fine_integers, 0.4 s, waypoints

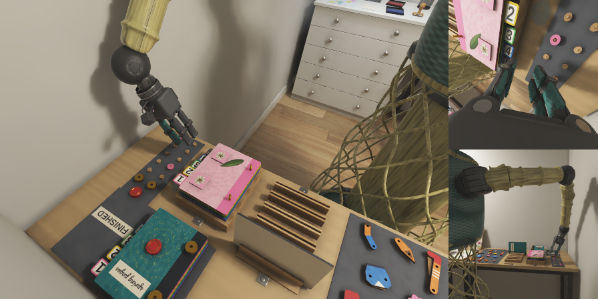R 715 -285 897, -39 24 -89, 53 -73 -43, 34. Base. Camera 834 220 1375, -31 -62 -72, -91 42 3
71471,-28465,89692,-25892,-8970,4160,3401,0,0,0

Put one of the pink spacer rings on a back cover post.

70138,-36263,86896,-30043,-9140,44,3402,25,0,0
